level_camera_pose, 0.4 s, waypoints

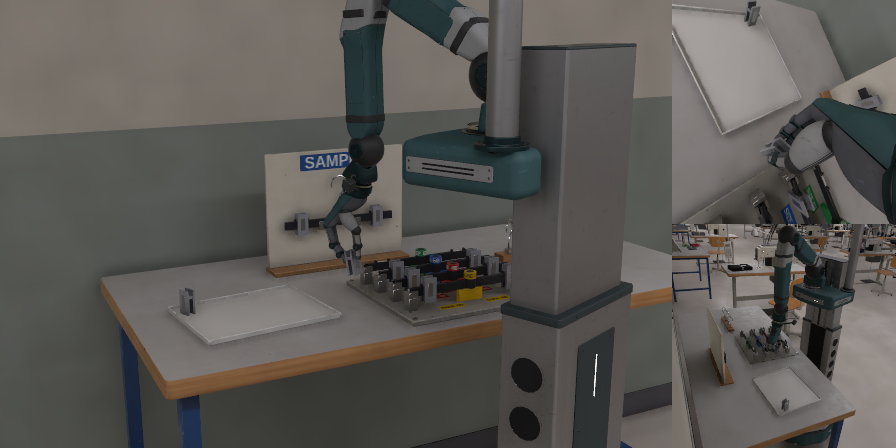R 24 478 1724, 29 94 -19, -76 34 55, 15, tips 16 29 124, 20 60 125, 3 59 125. Base. Camera 593, 0 23 97, 100 1 0
R506619681529594481424534555015t500500500i500500500m500500500 B500500500

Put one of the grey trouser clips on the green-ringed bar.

R522619708508598483450519585000t501517495i500487495m501493497
